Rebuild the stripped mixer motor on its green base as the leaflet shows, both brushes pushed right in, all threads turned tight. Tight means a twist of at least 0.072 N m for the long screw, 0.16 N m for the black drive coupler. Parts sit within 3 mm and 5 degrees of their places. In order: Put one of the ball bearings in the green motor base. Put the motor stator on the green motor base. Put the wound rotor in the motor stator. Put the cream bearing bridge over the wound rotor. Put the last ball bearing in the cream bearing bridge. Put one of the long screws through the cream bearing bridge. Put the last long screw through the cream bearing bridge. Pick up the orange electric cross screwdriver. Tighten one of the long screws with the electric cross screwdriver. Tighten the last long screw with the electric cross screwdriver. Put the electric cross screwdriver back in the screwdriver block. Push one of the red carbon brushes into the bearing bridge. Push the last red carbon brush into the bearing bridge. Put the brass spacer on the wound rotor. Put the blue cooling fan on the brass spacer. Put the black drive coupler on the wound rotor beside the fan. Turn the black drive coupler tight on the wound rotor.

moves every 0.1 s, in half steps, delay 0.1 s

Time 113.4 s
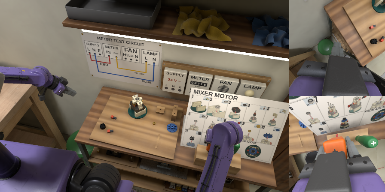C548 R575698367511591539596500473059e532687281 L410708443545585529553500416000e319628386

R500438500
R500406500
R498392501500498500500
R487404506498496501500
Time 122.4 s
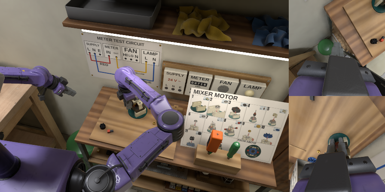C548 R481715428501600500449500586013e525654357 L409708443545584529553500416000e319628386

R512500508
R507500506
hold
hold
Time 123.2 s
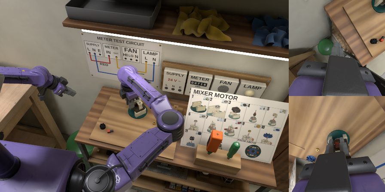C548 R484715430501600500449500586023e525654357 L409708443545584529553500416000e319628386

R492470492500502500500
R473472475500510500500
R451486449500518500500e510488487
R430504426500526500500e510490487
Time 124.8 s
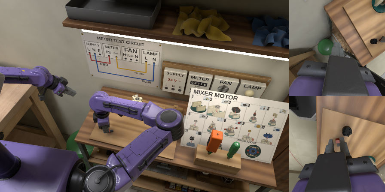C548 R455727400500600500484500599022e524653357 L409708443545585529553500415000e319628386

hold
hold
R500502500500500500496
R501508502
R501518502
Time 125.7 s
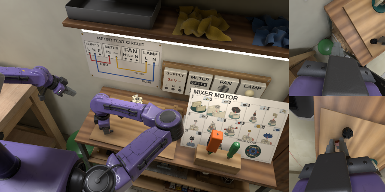C548 R455732400500600500484500599018e524655358 L409708443545585529553500416000e319628386

hold
hold
hold
R499500498500500500482
hold
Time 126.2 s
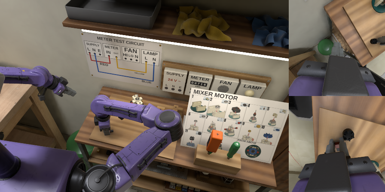C548 R455734400500600500484500599018e524656358 L409708443545584529553500416000e319628386

hold
R500500500
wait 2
R500494500
R503470501500502500500
R503436503500504500500e505472491
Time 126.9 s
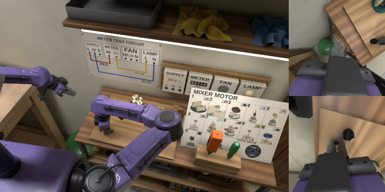C548 R455733400500600500484500599013e524656358 L409708443545584529553500415000e319628386

R510396509500514500500e508452483
R520368515499526498500e506438480
R534356527499544498500e506428473
R545356537497562499500e503428472
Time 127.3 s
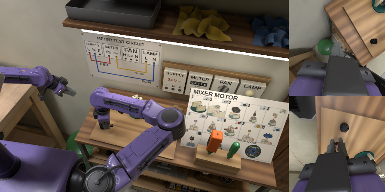C548 R456719402500600501491499600013e525649356 L409708443545584529553500415000e319628386

R555370546498578501500e502434471
R562388551498590501500e498440475
R565412554500594500500e494450481
R565430554499596498500e490456487
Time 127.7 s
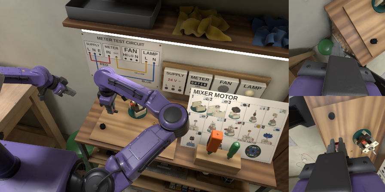C548 R465697408500600500532500595013e526637351 L409708443545584529553500415000e319628386

R565448554499596498500e490466491
R565460552499596498500e488470497
R563472553502596499500e487476499
R563482553502596499500e485480505
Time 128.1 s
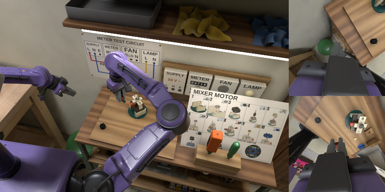C548 R476686418500600499578500563013e524631349 L409708443545584529553500416000e319628386

R563492553502596499500e484484507
R563500553502596499500e483488512
R562510551502596499500e483492516
R564518551502596499500e481496521
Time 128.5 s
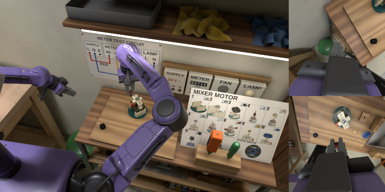C548 R486684427500600500599500511013e521628350 L409708443545584529553500416000e319628386

R564530551500596500500e480504524
R565544552500596500500e478512529
R563566553502594499500e480524535
R562588551501592497500e480534539
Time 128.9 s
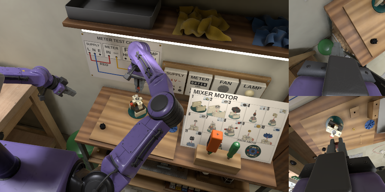C548 R497688435499600499590500455013e518628354 L409708443545584529553500416000e319628386

R551608541501578497500e486544537
R535618530502562499500e490548533
R515606515502538499500e496542521
R503582503502520499500
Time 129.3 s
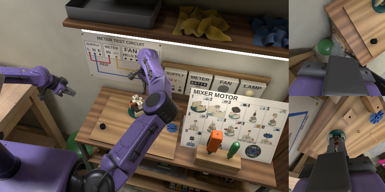C548 R506704443500600499558499419013e514635361 L409708443545585529554500416000e319628386

R497548497
hold
hold
hold
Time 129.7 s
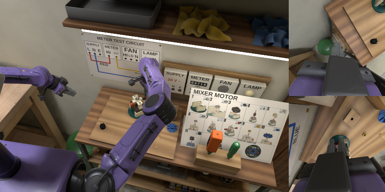C548 R507715443500600500551500414013e514638363 L409708443545585529553500416000e319628386

hold
R496500500
R492500497
R486500493500498500500
R482500488
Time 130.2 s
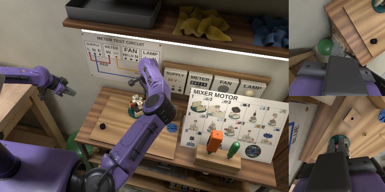C548 R506715443500600500551500414013e514638363 L409708443545585529553500416000e319628386

R482500488
R480500489
R484500489
R488500492
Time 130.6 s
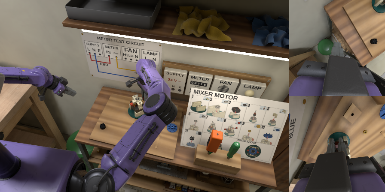C548 R503715441500600500552500414013e515637362 L409708443545584529553500415000e319628386

R491500495
hold
hold
hold
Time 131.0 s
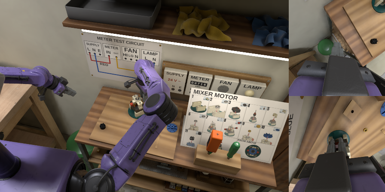C548 R502715441500600500552500414013e515636361 L410708443545585529553500415000e319628386

hold
R499500498500500500519
R500496500
R502474499
R505448496500496500500
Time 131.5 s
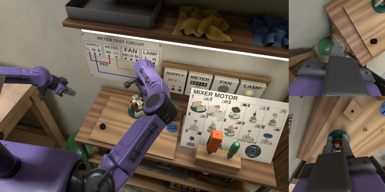C548 R502715440500600500552500414032e515636361 L409708443545585529553500415000e319628386

R512430477500482500500e521474469
R522426455500462500500e541476449
R537448425498440501500
R548480405498422501500
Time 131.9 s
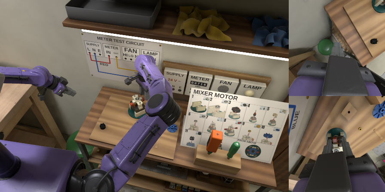C548 R503706438501600500559500419032e518632357 L409708443545584529553500415000e319628386

R553530396498414501500
R550570401498418501500e576552414
R540602421498434501500e558560437
R528614444498454501500e538560463
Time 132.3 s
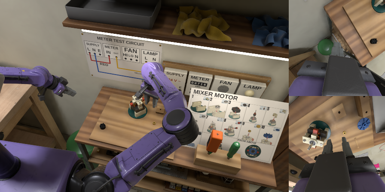C548 R512707421500600501589500454032e531635341 L409708443545584529553500415000e319628386

R515602469498474501500
R504578485500488500500
R500546496
hold
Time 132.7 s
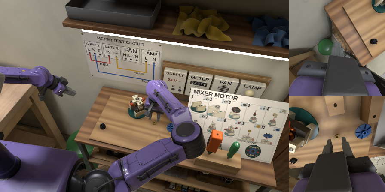C548 R515724414500600500596500473032e535643337 L410708443545585529553500416000e319628386

hold
hold
R501514497
R499530498
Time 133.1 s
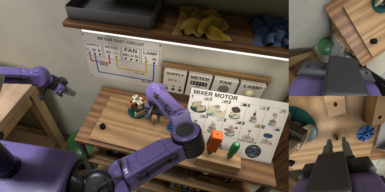C548 R515727414500600500597500474032e536644337 L409708443545584529553500416000e319628386

R499538498
R500534500
R500520500
hold
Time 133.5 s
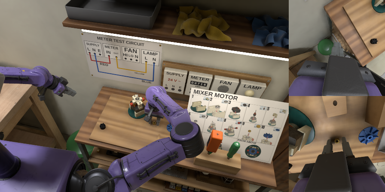C548 R515732414500600500596500474032e535645339 L409708443545585529553500416000e319628386

hold
R500500500
hold
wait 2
R500500500500500500468
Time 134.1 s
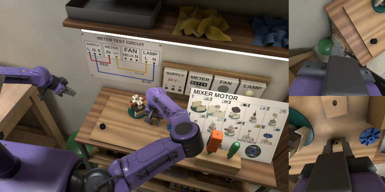C548 R515733414500600500596500474032e535646339 L409708443545585529553500415000e319628386

hold
hold
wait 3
R499494498
R498464501
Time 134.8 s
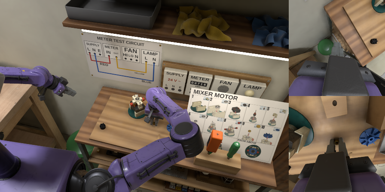C548 R515734414500600500596500474015e535646339 L409708443545585529553500416000e319628386

R495428504e502482486
R486386513e496466491
R475360522e486452502
R453352542497498499500e466440528
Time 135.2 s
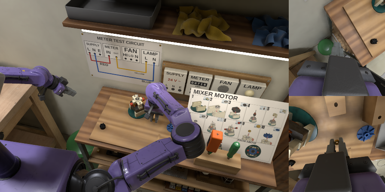C548 R515724415500600501596500474015e535643337 L410708443545585529553500415000e319628386

R435362561e449438553
R415392579e432446578
R405426588500498500500e422460587
R416466577500498500500
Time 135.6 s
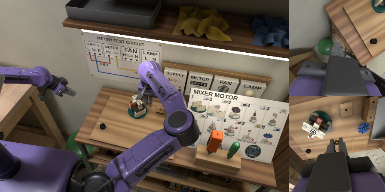C548 R505700423500600499597500474015e528633344 L409708443545584529553500416000e319628386

R436494559
R464506533
hold
hold
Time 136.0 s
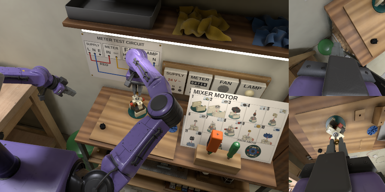C548 R493697435500600499597499475015e518630356 L409708443545584529554500416000e319628386

hold
hold
hold
R500516500
R499530498
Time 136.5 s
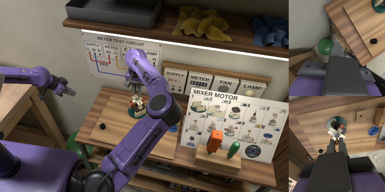C548 R493697435500600499597500475015e518631356 L409708443545584529553500415000e319628386

R499544498500498500500
R500546500
R500542500
R500534500
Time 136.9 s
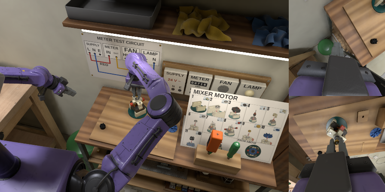C548 R493703435500600499597500476015e518632357 L409708443545585529553500416000e319628386

R500520500502500499500e506512499
hold
hold
hold
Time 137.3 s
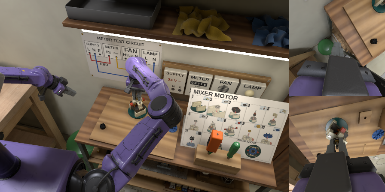C548 R493707435500600500597500476015e518634357 L409708443545584529553500416000e319628386

hold
R500500500500500500517
hold
hold
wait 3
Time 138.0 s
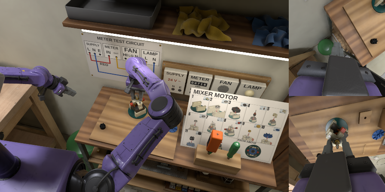C548 R493707435500600500597500476032e519635357 L409708443545585529553500415000e319628386

R497486499
R497460499
R503440497500498500500
R514432492500492500500
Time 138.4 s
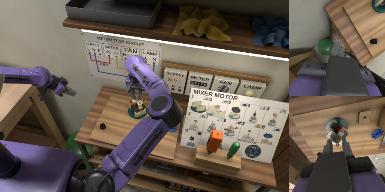C548 R492704435500600500597500476032e518634357 L409708443545585529553500415000e319628386

R540442476498474501500e527492466
R575458456498452501500e552508444
R608480437498432501500e572526425
R625498427500422500500e578540413
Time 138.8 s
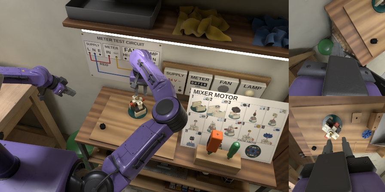C548 R500695430500600500600500493032e522631352 L409708443545584529553500415000e319628386

R630520423500418500500
R626540423500418500500
R617562429497422499500
R608584433497430499500
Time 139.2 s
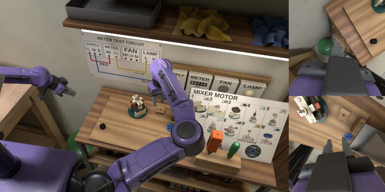C548 R521698418500600501592500540032e535639336 L409708443545584529553500415000e319628386

R590602445499442498500
R569614459499456498500
R543606473500472500500
R524586485499484498500
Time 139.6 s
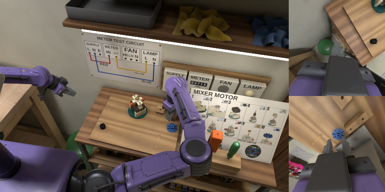C548 R536715409500600500574500567032e540648326 L410708443545584529553500415000e319628386

R510556493
R504530498
hold
hold
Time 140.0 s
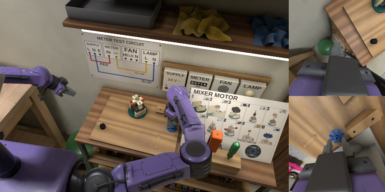C548 R538725407500600499571500571032e541652326 L409708443545584529553500416000e319628386

hold
R500514500e502514499
R500528500501500502500e501512497
R499538498e501514502
R500532500
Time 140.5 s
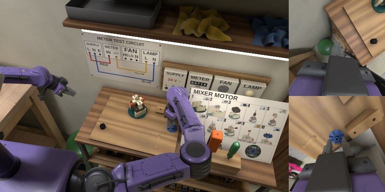C548 R538727407500600500571500571032e541653326 L409708443545584529553500415000e319628386

R500520500
R499510498
hold
hold
